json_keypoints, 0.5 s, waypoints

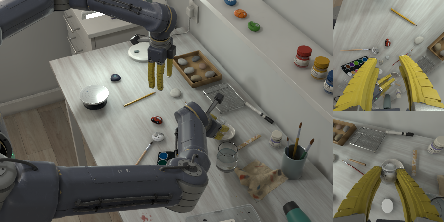R 755 139 60, 62 36 -70, 34 -93 -17, 34. L 616 296 197, 0 2 -100, 73 69 1, 55. Camera 128 -846 1168, 30 68 -67, 91 -41 -1
{"right": {"points": [680.6, 95.8, 143.9, 745.9, 163.7, 64.8, 764.1, 113.7, 55.4]}, "left": {"points": [616.3, 294.0, 317.3, 643.3, 321.8, 197.8, 588.8, 270.4, 197.0]}}

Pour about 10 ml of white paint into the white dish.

{"right": {"points": [680.5, 95.8, 144.0, 747.5, 159.2, 64.1, 762.4, 118.2, 56.3]}, "left": {"points": [614.2, 298.6, 316.4, 639.3, 325.4, 196.2, 588.5, 271.3, 196.5]}}
